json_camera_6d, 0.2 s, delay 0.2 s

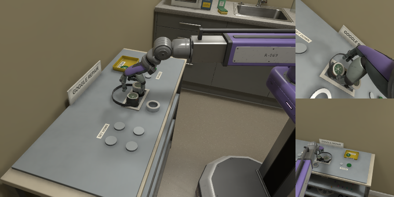R -65 -38 942, -5 80 59, -96 -21 20, 56, tips 15 12 122, 24 83 123, 6 83 123, -9 31 79, -18 32 71. Base. Camera 1467, 5 -80 -60
{"arm": {"position": [-0.065, -0.038, 0.942], "rotation": [-0.283, 0.559, -0.779, -0.958, -0.207, 0.199], "gripper": 0.056, "thumb": [0.015, 0.012, 0.122], "index": [0.024, 0.083, 0.123], "middle": [0.006, 0.083, 0.123], "ring": [-0.009, 0.031, 0.079], "little": [-0.018, 0.032, 0.071]}, "base": [0.000, 0.000, 0.000]}

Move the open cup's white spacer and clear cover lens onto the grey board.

{"arm": {"position": [-0.065, -0.029, 0.949], "rotation": [-0.282, 0.565, -0.775, -0.957, -0.223, 0.185], "gripper": 0.056, "thumb": [0.015, 0.012, 0.122], "index": [0.024, 0.083, 0.123], "middle": [0.006, 0.083, 0.123], "ring": [-0.009, 0.031, 0.078], "little": [-0.018, 0.032, 0.071]}, "base": [0.000, 0.000, 0.000]}
